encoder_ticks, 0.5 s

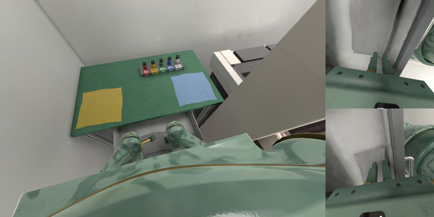R joints -4 13 -41 115 44 -121 -5, 240 -99 709, 0 -1 -100, -100 0 0, 14. L joints 0 15 -47 113 46 -121 1, 240 85 707, 0 1 -100, -100 0 0, 14. Torso joints 334. Base. Camera 130 -16 1352, 46 -12 -88, -24 -97 0
2002,2195,1584,3351,2543,668,1986,14,2051,2215,1515,3333,2572,673,2055,14,334,0,0,2048

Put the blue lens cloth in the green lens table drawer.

2026,2130,1635,3462,2592,485,2023,14,2070,2156,1575,3443,2634,477,2102,14,334,0,0,2048
